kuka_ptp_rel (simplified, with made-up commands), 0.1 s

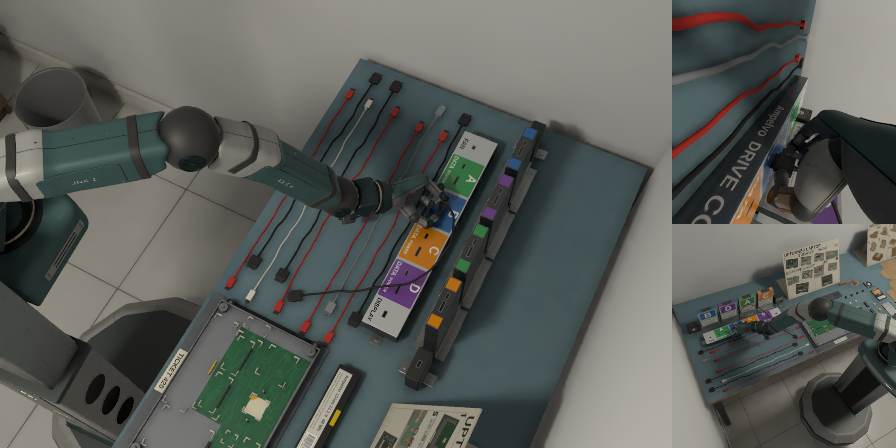R joints 55 84 65 -34 -68, 471 -635 45, -10 -84 -54, 99 -12 1, 7, tips 15 31 106, 18 62 108, 6 45 63. Torso joints 769. Base. Camera -221 -807 1431, 38 24 -89, 39 -92 -7

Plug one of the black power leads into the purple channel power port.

PTP_REL {A1 0.11, A2 0.00, A3 0.43, A4 -1.02, A5 2.02}
GRIP(0.0)
